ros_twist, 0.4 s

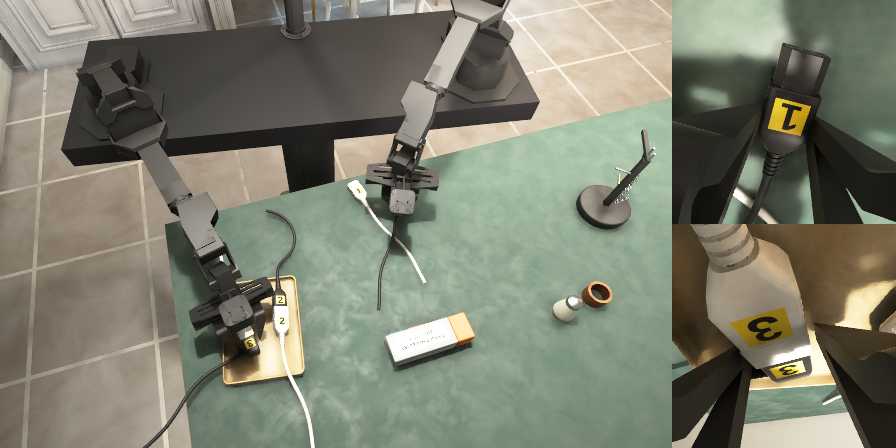R 699 -168 820, 54 17 -83, -35 94 -4, 37. L 428 175 819, 3 -1 -100, 25 97 0, 25. Camera 967 -32 1644, -52 6 -85, 13 99 -1

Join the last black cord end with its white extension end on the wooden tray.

right_twist: {linear: {x: 0.000, y: 0.000, z: 0.002}, angular: {x: 0.00, y: 0.01, z: 0.00}}
right_gripper: {position: 0.037}
left_twist: {linear: {x: -0.005, y: 0.005, z: 0.009}, angular: {x: 0.02, y: 0.02, z: 0.00}}
left_gripper: {position: 0.020}
